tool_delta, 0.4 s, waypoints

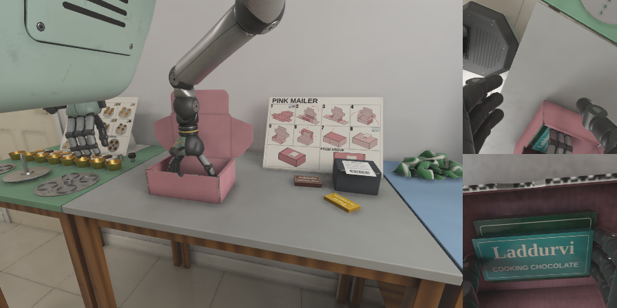R -134 305 691, 0 100 1, -96 0 28, 126, tips 0 -79 143, 23 65 146, 0 65 146, -23 65 146. L -384 171 625, 10 99 -3, -9 4 100, 85, tips 0 52 145, 23 -50 147, 0 -51 147, -23 -51 147. Base. Camera 1121, -1 31 95, 100 2 0

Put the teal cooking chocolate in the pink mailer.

R500500501500500499501t500498499i500502500m500502500r500502500 L500500500500500500499t500499500i500500500m500500500r500500500 B500500500
